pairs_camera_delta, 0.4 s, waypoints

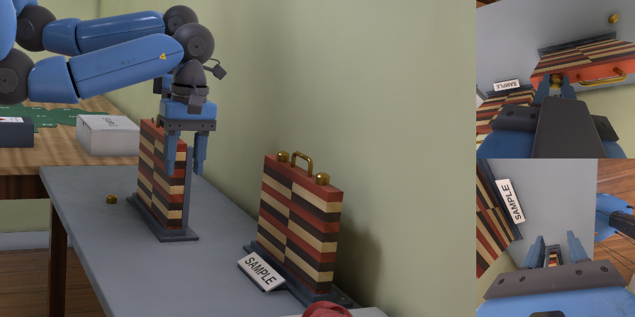R -99 16 1306, -9 97 23, -93 0 -38, 44. L -136 -57 1501, -9 97 23, 1 -23 97, 25. Base. Camera 520, 9 -97 -23

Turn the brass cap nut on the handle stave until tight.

R: position x=+0 y=+0 z=+0 | L: position x=+0 y=+0 z=+1 rotation rx=+0.0 ry=+0.4 rz=+0.1 grip=+15 | base forward=+0 left=+0 turn_left=+0.0
